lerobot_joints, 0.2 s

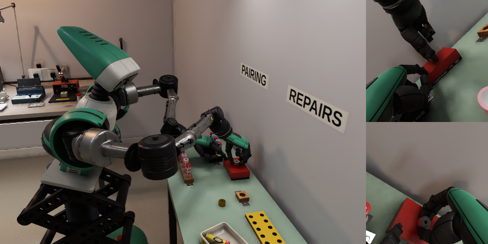R joints 117 40 -96 103 64 -71 65, 617 -91 851, 0 -1 -100, 100 6 0, 16, tips 14 30 124, 24 62 125, 6 62 125, -10 41 58, -22 41 52. L joints 113 29 -106 125 24 -79 100, 529 -28 816, 39 -8 -92, -90 16 -40, 0, tips 33 -78 94, 29 -110 121, 5 -40 65, -10 -38 58, -22 -37 54. Torso joints 118. Base. Camera 368 -998 1402, 5 92 -39, 100 -5 -1
{"right_j1.pos": 116.7, "right_j2.pos": 39.9, "right_j3.pos": -96.1, "right_j4.pos": 102.6, "right_j5.pos": 63.6, "right_j6.pos": -70.8, "right_j7.pos": 64.5, "right_grip.pos": 17, "right_thumb_x.pos": 13.5, "right_thumb_y.pos": 30.3, "right_thumb_z.pos": 124.2, "right_index_x.pos": 24.1, "right_index_y.pos": 61.5, "right_index_z.pos": 124.9, "right_middle_x.pos": 6.4, "right_middle_y.pos": 61.9, "right_middle_z.pos": 124.8, "right_ring_x.pos": -9.7, "right_ring_y.pos": 40.7, "right_ring_z.pos": 57.6, "right_little_x.pos": -21.6, "right_little_y.pos": 40.8, "right_little_z.pos": 52.3, "left_j1.pos": 112.6, "left_j2.pos": 29.2, "left_j3.pos": -106.1, "left_j4.pos": 124.9, "left_j5.pos": 23.7, "left_j6.pos": -79.1, "left_j7.pos": 100.0, "left_grip.pos": 0, "left_thumb_x.pos": 32.9, "left_thumb_y.pos": -77.8, "left_thumb_z.pos": 94.5, "left_index_x.pos": 28.6, "left_index_y.pos": -109.9, "left_index_z.pos": 121.4, "left_middle_x.pos": 4.9, "left_middle_y.pos": -39.9, "left_middle_z.pos": 64.5, "left_ring_x.pos": -9.8, "left_ring_y.pos": -37.8, "left_ring_z.pos": 58.3, "left_little_x.pos": -22.2, "left_little_y.pos": -37.4, "left_little_z.pos": 54.2, "t1.pos": 118.0, "forward.pos": 0.0, "left.pos": 0.0, "turn_left.pos": 0.0}

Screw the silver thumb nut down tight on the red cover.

{"right_j1.pos": 117.8, "right_j2.pos": 31.7, "right_j3.pos": -97.6, "right_j4.pos": 98.3, "right_j5.pos": 60.7, "right_j6.pos": -86.6, "right_j7.pos": 89.7, "right_grip.pos": 2, "right_thumb_x.pos": 17.6, "right_thumb_y.pos": 46.3, "right_thumb_z.pos": 120.2, "right_index_x.pos": 22.9, "right_index_y.pos": 55.6, "right_index_z.pos": 123.0, "right_middle_x.pos": 6.2, "right_middle_y.pos": 56.4, "right_middle_z.pos": 122.6, "right_ring_x.pos": -9.8, "right_ring_y.pos": 40.8, "right_ring_z.pos": 57.3, "right_little_x.pos": -21.5, "right_little_y.pos": 41.6, "right_little_z.pos": 50.8, "left_j1.pos": 112.6, "left_j2.pos": 29.1, "left_j3.pos": -106.1, "left_j4.pos": 124.5, "left_j5.pos": 24.9, "left_j6.pos": -78.7, "left_j7.pos": 99.5, "left_grip.pos": 0, "left_thumb_x.pos": 32.9, "left_thumb_y.pos": -77.7, "left_thumb_z.pos": 94.5, "left_index_x.pos": 27.1, "left_index_y.pos": -100.5, "left_index_z.pos": 124.1, "left_middle_x.pos": 4.9, "left_middle_y.pos": -39.9, "left_middle_z.pos": 64.4, "left_ring_x.pos": -9.8, "left_ring_y.pos": -37.9, "left_ring_z.pos": 58.2, "left_little_x.pos": -22.1, "left_little_y.pos": -37.4, "left_little_z.pos": 54.1, "t1.pos": 117.2, "forward.pos": 0.2, "left.pos": -0.1, "turn_left.pos": 0.0}
